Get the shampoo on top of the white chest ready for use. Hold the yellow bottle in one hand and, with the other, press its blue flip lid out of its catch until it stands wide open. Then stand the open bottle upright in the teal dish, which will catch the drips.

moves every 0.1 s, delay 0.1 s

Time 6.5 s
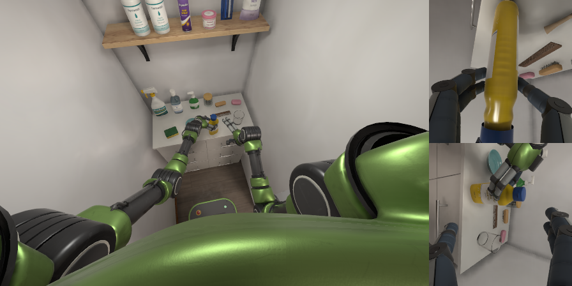C563 R521688367455549574474413542126t500425646i512574647m488574647e554656248 L498708394565567537450500586037t500528645i512474647m488474647e454645277

R482514522517501510500 L500458499t500478493
R479516525519501511500 L499457498
R479517526520501511500 L499462499
R480516525518501511500 L499476498
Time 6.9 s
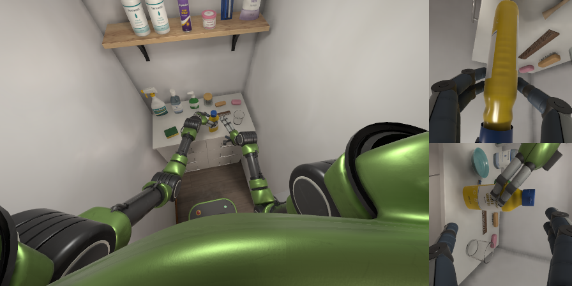C563 R514692375451528582485404524126t500425646i512574647m488574647e554656248 L498695394564567538450500586037t500528645i512474647m488474647e453647274

R483514522516501509500 L500487499
R487511517513501508500
R490508512510501506500
R494505506
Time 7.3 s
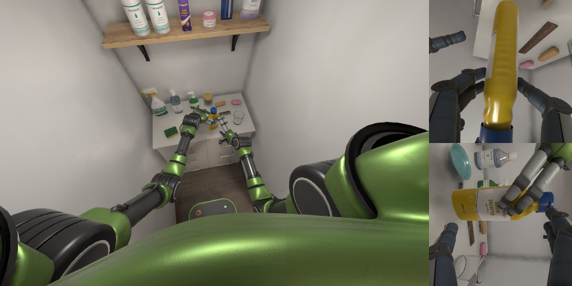C563 R510696382450510586495401509126t500425646i512574647m488574647e554656252 L498693394565567537450500586037t500528645i512474647m488474647e453647273

R496501503504500501500
hold
R499499499501500500500
hold
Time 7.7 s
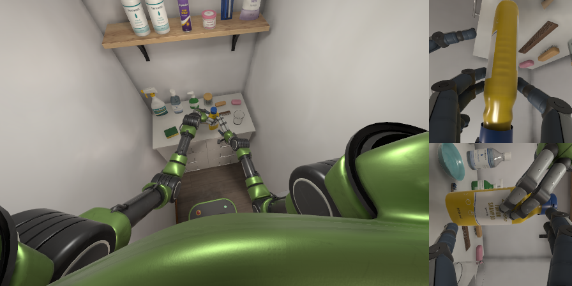C563 R509697383450507586497400506126t500425646i512574647m488574647e553656253 L498692394565567537450500586037t500528645i512474647m488474647e453647274

hold
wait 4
R497501504
R494502510
R492502513
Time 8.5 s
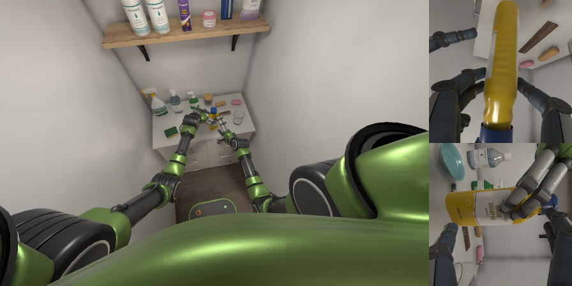C563 R508697384450507586497400506126t500425646i512574647m488574647e553656255 L498692394565567537450500586037t500528645i512474647m488474647e453647274

R493501511
R495498507
R497495503
R498492501
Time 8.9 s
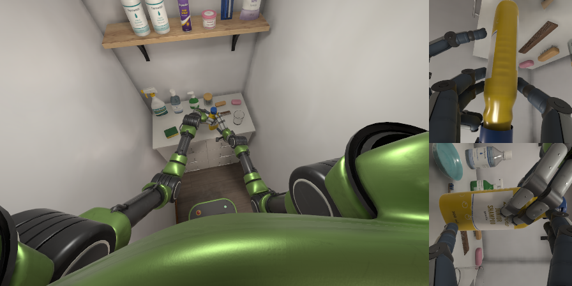C563 R506697387450507586497400506126t500425646i512574647m488574647e552656258 L498693394565567537450500586037t500528645i512474647m488474647e453647273

R499488500
R499486500
R499486500
R499486501
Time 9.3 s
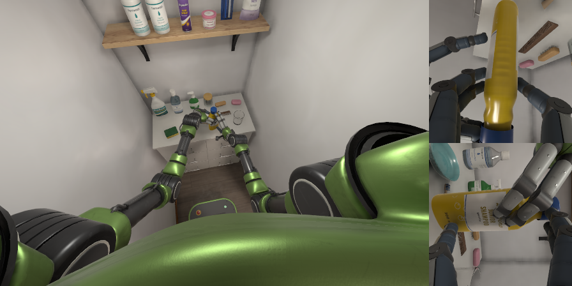C563 R506694388450507586496400506126t500425646i512571648m488574647e552656258 L498692394565566537450500586037t500528645i512474647m488474647e453647274

R498484501
R498484502i500507498
R498483502i500511496
R498484502i500515495
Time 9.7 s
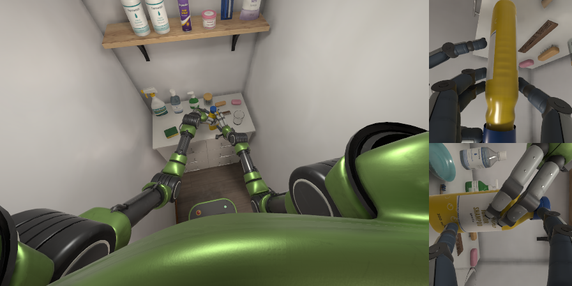C563 R506690388450507586496400506125t500425646i512561651m488574647e552656257 L498692395565566537450501586037t500529645i512475646m488475646e453647274

R498486502i500520493
Ri500524491
Ri500528489
Ri500505498
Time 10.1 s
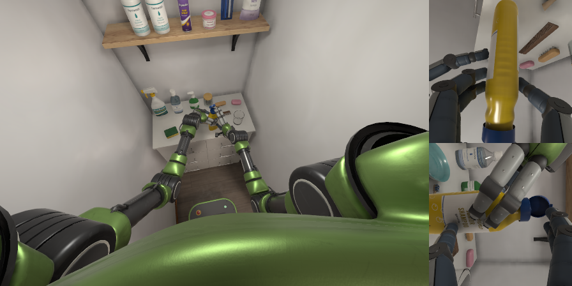C563 R505687389450507586496400506126t500425646i512580644m488574647e552656258 L498693394565567537450501587037t500529645i512475646m488475646e453647274

Ri500495502 L499497499501500500500
R500499498i500491504
hold
R501497499497499496500
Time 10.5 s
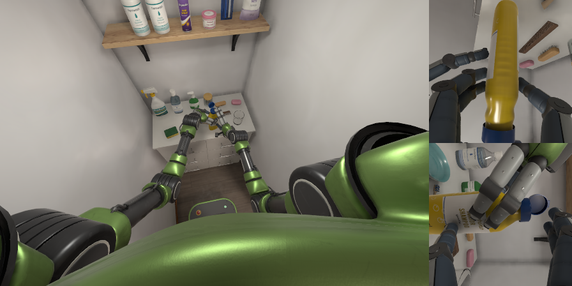C563 R505687389450507586496400506126t500425646i512575646m488574647e552656258 L498692394565566538450500587037t500529645i512475646m488475646e453647273

R502495501491498489500
R503490504486497484500
R503486507483497481500
R502483509483497480500
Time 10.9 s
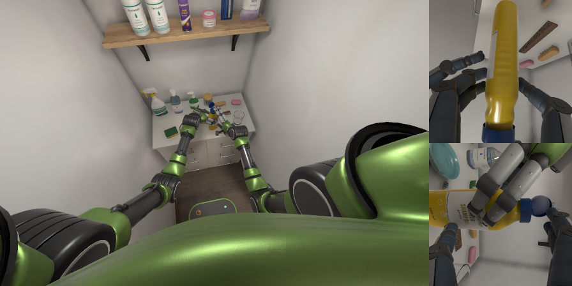C563 R506685391450528582479404520126t500425646i512574646m488574647e551656263 L498692394565566538450500587037t500529645i512475646m488475646e453647274

R501481510483497480500
R500483511484497481500
R499486512484497481500
R498490511484497482500
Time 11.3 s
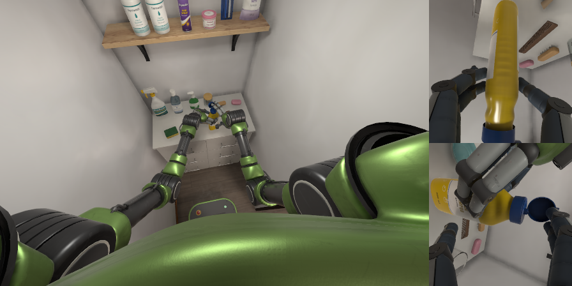C563 R506681394455550574461414534126t500425646i512574646m488574647e547654276 L498692394565566538450500586037t500529645i512475646m488475646e453647273

R498492511485497482500
R498495509487498485500
R497499508
R498499504
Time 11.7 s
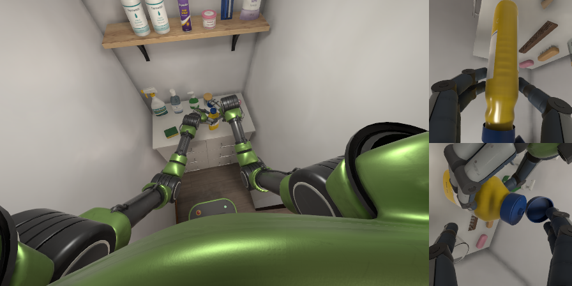C563 R506680397463567564446428544126t500425646i512574646m488574647e543650288 L498692394565566538450500586037t500529645i512475646m488475646e453647273

R501494498
R502491494 L500498498
hold
hold
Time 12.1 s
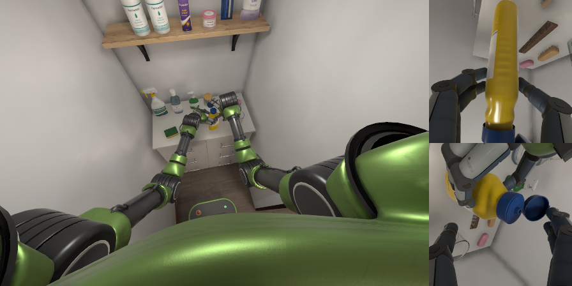C563 R506678397464568564445429545126t500425646i512574646m488574647e542650289 L498692394565566538450500587037t500529645i512475646m488475646e453647273

hold
R500499499
hold
R501498498 L499498499
R504497493501497504500 L495498500500498500500
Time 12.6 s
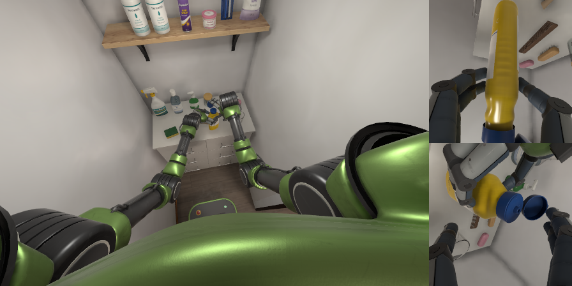C563 R506678397464568564445429545126t500425646i512574646m488574647e542650289 L498692394565566538450500587037t500529645i512475646m488475646e453647273

R508496487501495509500 L488498502500495500500
R511495482502492514500 L479500505500491500500
R513493479503491516500 L472501508500487500500
R513492479503491516500 L464502511500484500500
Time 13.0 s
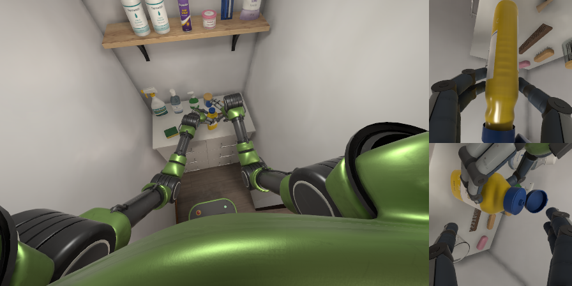C563 R509677393454563562450424541126t500425646i512574646m488574647e547652283 L494693395562566541445500583037t500529645i512475646m488475646e452647273

R512493481503491515500 L457503513501482500500
R509494484502493513500 L453505514501480500500
R507496487501494510500 L452506514500479500500
R504497492501496506500 L452507515500479501500
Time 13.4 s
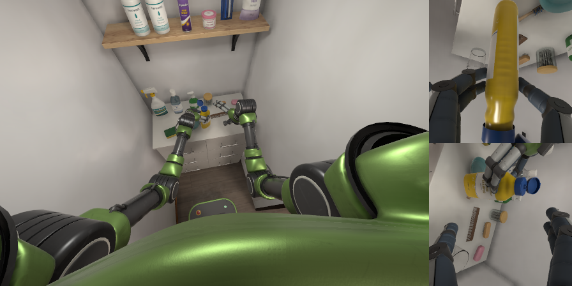C563 R512675387439553559460415535126t500425646i512574646m488574647e550654277 L480694400553566553429500570037t500529645i512475646m488475647e450647273

R502498495 L453506515500479501500
L457506513500481501500
L462505511500483500500
L469505508500487500500
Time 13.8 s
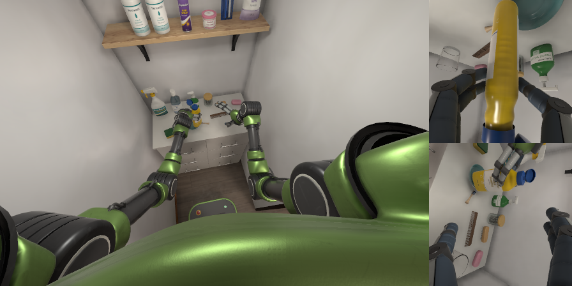C563 R513674386435550557462413533126t500425646i512574646m488574647e551654276 L465697406539567563415500553037t500529645i512475646m488475647e449646276

L477504507501490500500
L485502504501493501500
hold
L497499499
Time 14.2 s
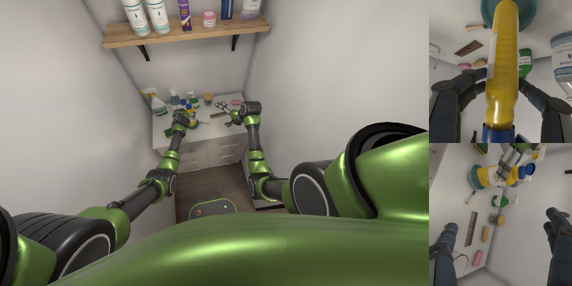C563 R513674386435550557462413533126t500425646i512574646m488574647e551654276 L457699408532567568410499543037t500529645i512475646m488475647e448645278

hold
hold
L500505498
L500511498
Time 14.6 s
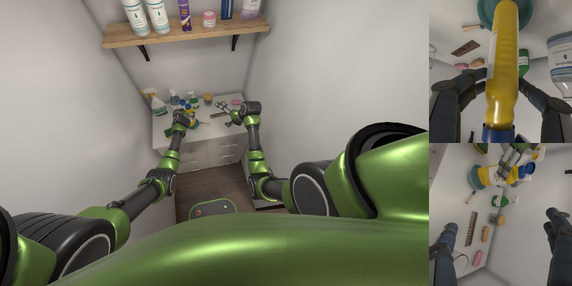C563 R513674386435550557462413533126t500425646i512574646m488574647e551654276 L457699408531567568409499542037t500529645i512475646m488475647e448645278

L500516499
L500517499
L500516499
L500514498
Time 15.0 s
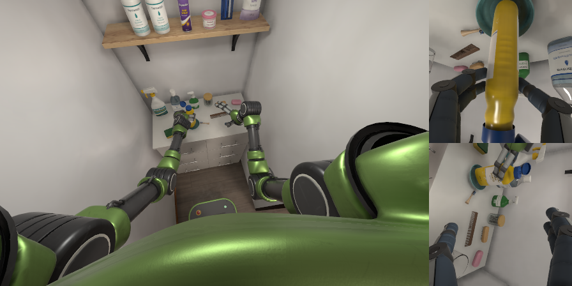C563 R513674386435550557462414533126t500425646i512574646m488574647e551654276 L457705408531567568409499542037t500529645i512475646m488475647e449644280

L500510498
L499507498
hold
L499501498
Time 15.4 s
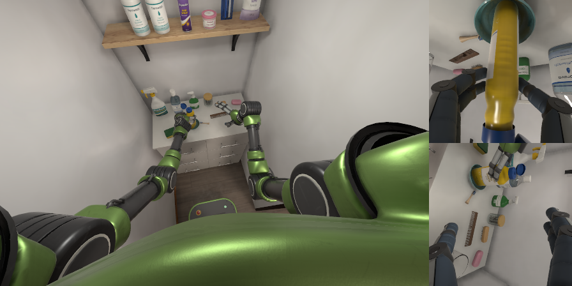C563 R513674386435550557462413533126t500425646i512574646m488574647e551654276 L457708409531566568409499542037t500529645i512475646m488475646e449643281

L500501498499500500500
hold
hold
hold
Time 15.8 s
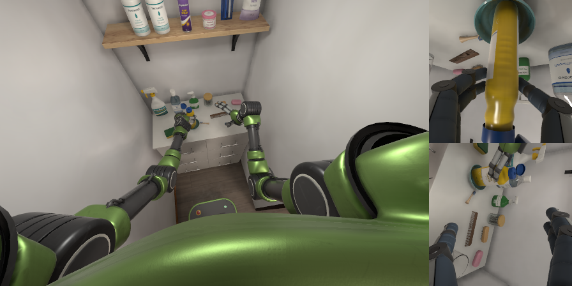C563 R513674386435550557462413533126t500425646i512574646m488574647e551654277 L457708409531567568409499542037t500529645i512475646m488475646e449643282

Lt500488497i500509498m500509498
L499500498t500501500i500501500m500501500
Lt500502500i500499500m500499500
L499499498t500502500i500497500m500497500
L498497495t500503500i500496500m500496500
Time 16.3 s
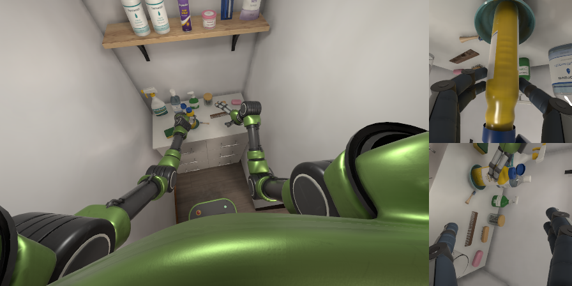C563 R513674386435550557462413533126t500425646i512574646m488574647e551654277 L457708409531567568409499542042t500532645i512473647m488473647e449643282

L495494489t500507500i500490500m500490500
L491490480t500515500i500483500m500483500
L487485470t500522500i500477500m500477500
L483476462t500525500i500474500m500474500
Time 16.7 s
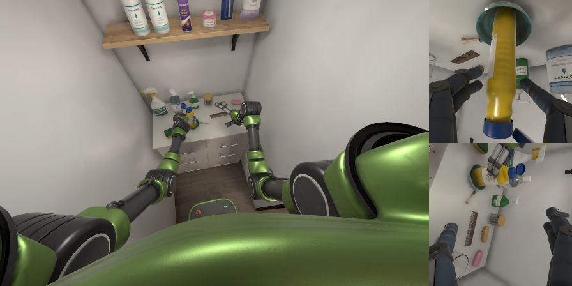C563 R513674386435550557462413533126t500425646i512574646m488574647e551654276 L454706403531567567409499542070t500545646i512458647m488458647e447647274

L481468458t500527500i500475500m500475500
L481464458i500481500m500481500
L483465461t500511500
L486469466t500506499i500491499m500491499
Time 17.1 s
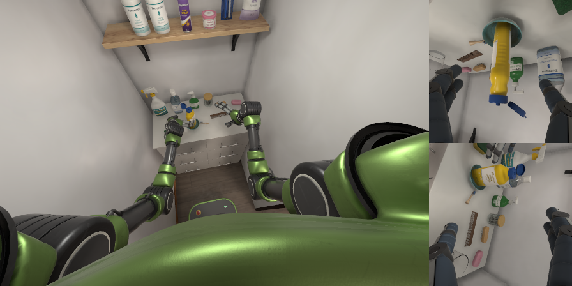C563 R513674386435550557462413533126t500425646i512574646m488574647e551654277 L448694389531567568409499542124t500572646i512431647m488431647e445653259

L488474473
L492483482t500502500
hold
hold
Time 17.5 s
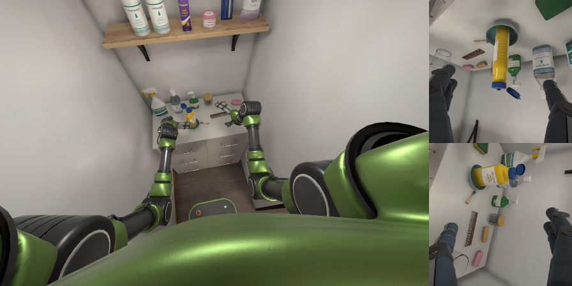C563 R513674386435550557462413533126t500425646i512574646m488574647e551654277 L446689384531567567409499542126t500575645i512426646m488426646e445654252

hold
L500499499
hold
hold
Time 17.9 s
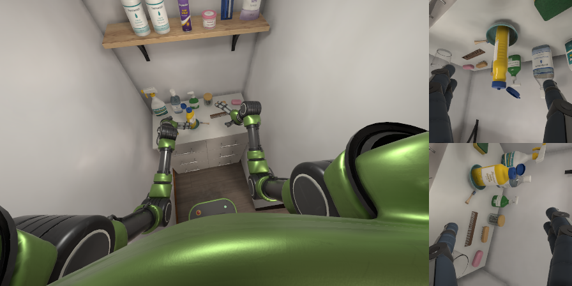C563 R513674386435550557462414533126t500425646i512574646m488574647e551654277 L445689384531567567409499542126t500575646i512426646m488426646e445654252

hold
hold
hold
hold
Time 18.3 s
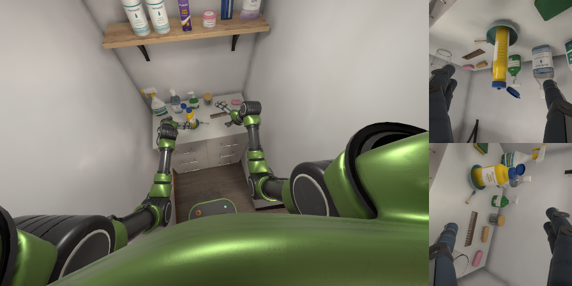C563 R513674386435550557462414533126t500425646i512574646m488574647e551654277 L445689384531567567409499542126t500575646i512426646m488426646e445654252

done
